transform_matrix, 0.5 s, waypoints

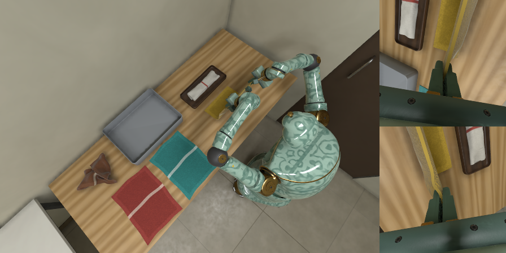R 566 -159 214, 44 5 -90, 90 -2 44, 3. L 561 50 215, 43 -3 -90, -90 -3 -43, 3. Base. Camera 379 514 1180, 25 -22 -94, -72 -70 -2
right matrix: -0.008 0.900 0.435 0.566 0.998 -0.017 0.053 -0.159 0.055 0.435 -0.899 0.214; gripper: 0.003
left matrix: 0.014 -0.901 0.433 0.561 -0.999 -0.029 -0.027 0.050 0.037 -0.433 -0.901 0.215; gripper: 0.003
base: 0.000 0.000 0.000

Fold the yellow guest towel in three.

right matrix: 0.001 0.965 0.263 0.517 0.999 -0.013 0.046 -0.159 0.048 0.263 -0.964 0.171; gripper: 0.000
left matrix: 0.021 -0.964 0.264 0.513 -0.999 -0.029 -0.027 0.051 0.033 -0.264 -0.964 0.172; gripper: 0.000
base: 0.000 0.000 0.001
